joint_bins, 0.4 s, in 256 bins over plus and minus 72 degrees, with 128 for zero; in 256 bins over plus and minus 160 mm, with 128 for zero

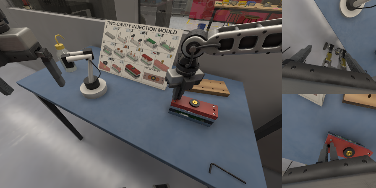R joints 110 42 -115 109 -79 75 56, 419 -171 927, 0 0 -100, 11 -99 0, 9. L joints 120 62 -95 118 -67 103 -111, 349 250 1071, 0 0 -100, 20 -98 0, 110. Torso joints 379. Base. Camera 120 -5 1254, 70 -5 -71, -6 -100 0

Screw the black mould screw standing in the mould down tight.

132 127 123 128 131 125 205 1 128 128 128 128 128 128 128 255 127 128 128 128
